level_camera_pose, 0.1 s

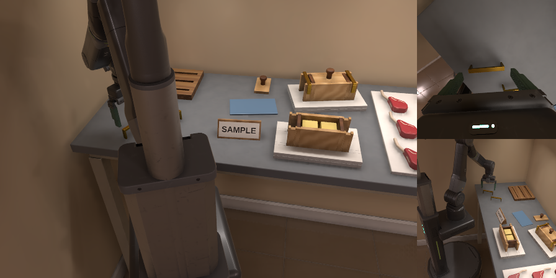R -279 632 928, 0 100 0, 62 0 78, 110. Base. Camera 704, -3 63 78, 100 4 0
R430658482500600500562500578110 B500500500

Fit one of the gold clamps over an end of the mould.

R430665482500600500562500578110
